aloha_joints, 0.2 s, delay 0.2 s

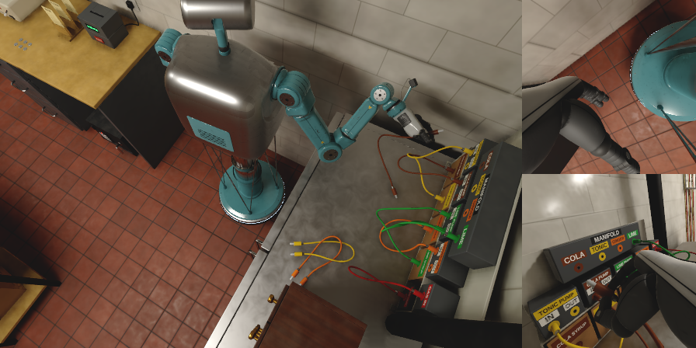R joints -7 30 59 128 -38 -100 99, 113 -723 1329, 22 -85 -48, -91 -35 20, 4, tips 18 34 106, 18 59 108, 6 45 62. L joints 5 7 -33 26 17 -40 26, 93 230 657, -75 -4 -66, -65 -16 75, 96, tips 15 12 123, 21 -106 124, 4 -106 125. Torso joints 524. Base. Camera -599 -467 2282, 33 21 -92, 43 -90 -5
[0.084, 0.115, -0.578, 0.461, 0.303, -0.693, 0.448, 1.00, 0.015, 0.012, 0.123, 0.021, -0.106, 0.124, 0.004, -0.106, 0.125, -0.115, 0.531, 1.025, 2.230, -0.662, -1.738, 1.720, 0.04, 0.018, 0.034, 0.106, 0.018, 0.059, 0.108, 0.006, 0.045, 0.062, 0.524, 0.000, 0.000, 0.000]

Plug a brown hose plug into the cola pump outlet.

[0.083, 0.116, -0.578, 0.462, 0.302, -0.694, 0.449, 1.00, 0.015, 0.012, 0.123, 0.021, -0.106, 0.124, 0.004, -0.106, 0.125, -0.141, 0.482, 1.003, 2.204, -0.783, -1.734, 1.783, 0.00, 0.019, 0.041, 0.103, 0.019, 0.053, 0.105, 0.006, 0.045, 0.062, 0.524, 0.000, 0.000, 0.000]
